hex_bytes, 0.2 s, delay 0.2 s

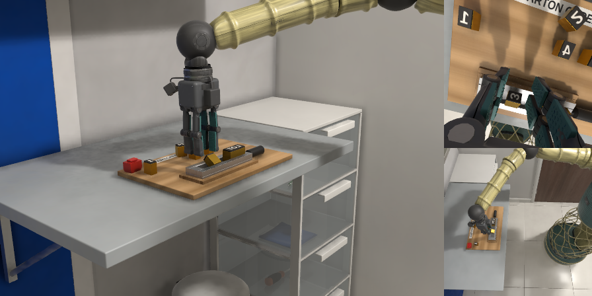R -50 329 1146, 2 100 -3, 65 0 76, 37. Camera 402, 0 28 96, 100 1 0

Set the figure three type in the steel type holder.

80C7FF82E8068677FEAB1
